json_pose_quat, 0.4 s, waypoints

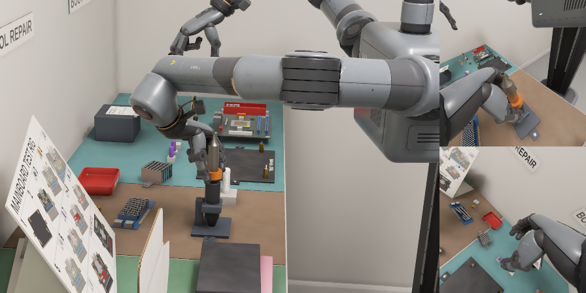R 487 -259 283, -1 0 -100, 100 4 -1, 57, tips 17 10 124, 27 83 125, 6 84 124, -13 40 67. L 473 66 131, -34 15 -93, 43 90 0, 45, tips 17 -16 124, 26 -77 124, 6 -77 125, -13 -40 65. Base. Camera 601 1472 696, -9 -94 -34, -100 9 3
{"right": {"position": [0.487, -0.259, 0.283], "rotation": [0.002, -0.691, -0.723, 0.005], "gripper": 0.057, "thumb": [0.017, 0.010, 0.124], "index": [0.027, 0.083, 0.125], "middle": [0.006, 0.084, 0.124], "ring": [-0.013, 0.040, 0.067]}, "left": {"position": [0.473, 0.066, 0.131], "rotation": [0.185, -0.215, -0.958, -0.039], "gripper": 0.045, "thumb": [0.017, -0.016, 0.124], "index": [0.026, -0.077, 0.124], "middle": [0.006, -0.077, 0.125], "ring": [-0.013, -0.040, 0.065]}, "base": [0.000, 0.000, 0.000]}

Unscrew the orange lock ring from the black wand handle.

{"right": {"position": [0.485, -0.259, 0.284], "rotation": [0.002, -0.691, -0.723, 0.004], "index": [0.027, 0.085, 0.125], "middle": [0.006, 0.085, 0.125], "ring": [-0.013, 0.040, 0.066]}, "left": {"position": [0.469, 0.064, 0.133], "rotation": [0.146, -0.619, -0.761, -0.123], "gripper": 0.044, "thumb": [0.017, -0.015, 0.123], "index": [0.027, -0.078, 0.124], "ring": [-0.013, -0.040, 0.066]}, "base": [0.000, 0.000, 0.001]}
